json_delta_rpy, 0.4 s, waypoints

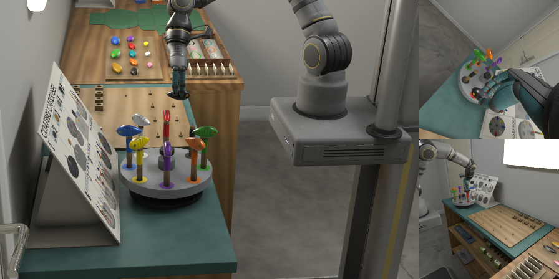R 452 52 204, 2 -2 -100, 18 98 -2, 11, tips 14 26 104, 20 50 105, 5 50 105. Base. Camera 619 1561 785, -15 -89 -43, -99 14 5

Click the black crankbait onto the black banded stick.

{"arm": {"position": {"x": -12.5, "y": 44.5, "z": 17.3}, "rotation": {"roll": -0.6, "pitch": 0.4, "yaw": 25.1}, "grip": 0.00, "thumb": {"thumb_x": 1.0, "thumb_y": 5.6, "thumb_z": -1.6}, "index": {"index_x": -0.4, "index_y": -3.8, "index_z": -1.1}, "middle": {"middle_x": -0.1, "middle_y": -2.1, "middle_z": -0.9}}}
